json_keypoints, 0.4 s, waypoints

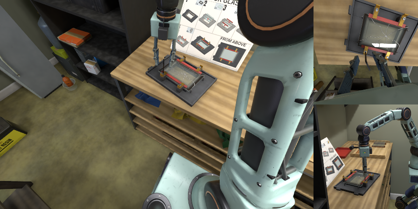R 403 380 1006, 0 -1 -100, 28 -96 1, 50. Base. Head 30 58. Camera -21 170 1392, 46 27 -85, 51 -86 0
{"arm": {"points": [403.1, 381.4, 1126.2, 392.6, 413.8, 1005.9, 412.6, 346.4, 1006.6]}, "base": [0.0, 0.0, 0.000], "head": [0.530, 1.014]}

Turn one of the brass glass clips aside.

{"arm": {"points": [398.7, 381.6, 1086.7, 403.7, 415.5, 966.5, 393.2, 346.0, 967.0]}, "base": [0.0, -0.1, 0.000]}
